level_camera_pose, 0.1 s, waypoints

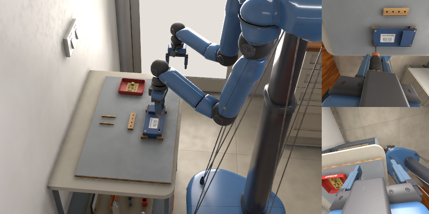R 89 1367 1845, 0 100 0, 100 0 -10, 86. L -1 1272 1396, 0 100 0, 28 0 96, 33. Base. Camera 1468, 0 67 74, 100 0 0
R522842711500600500600500490086 L500818599500600500528500596033 B500500500

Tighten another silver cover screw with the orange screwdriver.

L500818599500600500440500580000 B499501500
